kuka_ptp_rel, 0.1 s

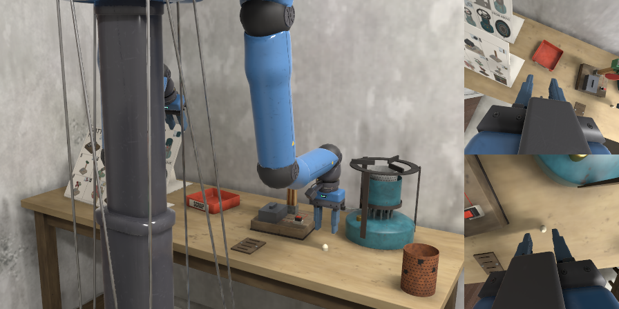R joints 0 5 85 0 -87 0, 480 -215 73, 5 0 -100, 1 -100 0, 42. L joints 16 -11 146 2 -98 -3, 422 302 343, 58 12 -81, 20 -98 0, 35. Torso joints 845. Base. Camera -949 -783 666, 82 52 -24, 54 -84 0

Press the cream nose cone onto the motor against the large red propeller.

R: PTP_REL {A1 -0.04, A2 0.28, A3 -1.16, A4 -0.12, A5 0.26, A6 -0.24}
L: PTP_REL {A1 -0.05, A2 0.09, A3 -0.10, A4 -0.03, A5 -0.04, A6 0.04}
